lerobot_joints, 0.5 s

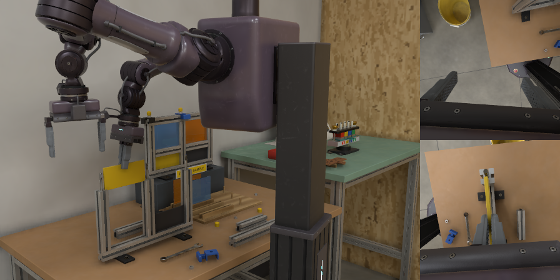R joints 97 13 -107 97 -62 4 -81, 443 50 1011, 4 20 -98, 97 -25 -1, 5. L joints 146 69 -140 129 -82 16 -67, 363 306 1116, -1 0 -100, -50 -87 0, 110. Torso joints 838. Base. Camera -467 1083 1344, 49 -85 -19, -86 -50 -1
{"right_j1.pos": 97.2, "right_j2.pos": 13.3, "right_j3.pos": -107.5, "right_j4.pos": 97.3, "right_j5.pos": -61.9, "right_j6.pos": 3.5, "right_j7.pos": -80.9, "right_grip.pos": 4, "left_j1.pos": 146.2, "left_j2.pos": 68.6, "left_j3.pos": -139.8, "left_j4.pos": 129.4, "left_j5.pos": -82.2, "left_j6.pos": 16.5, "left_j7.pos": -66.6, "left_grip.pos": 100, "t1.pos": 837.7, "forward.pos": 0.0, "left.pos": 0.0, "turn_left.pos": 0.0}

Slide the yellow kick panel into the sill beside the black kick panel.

{"right_j1.pos": 94.1, "right_j2.pos": 12.5, "right_j3.pos": -109.6, "right_j4.pos": 95.2, "right_j5.pos": -59.4, "right_j6.pos": 1.2, "right_j7.pos": -82.5, "right_grip.pos": 0, "left_j1.pos": 146.2, "left_j2.pos": 68.6, "left_j3.pos": -139.8, "left_j4.pos": 129.3, "left_j5.pos": -82.2, "left_j6.pos": 16.5, "left_j7.pos": -66.7, "left_grip.pos": 100, "t1.pos": 837.7, "forward.pos": 0.1, "left.pos": 0.1, "turn_left.pos": 0.0}
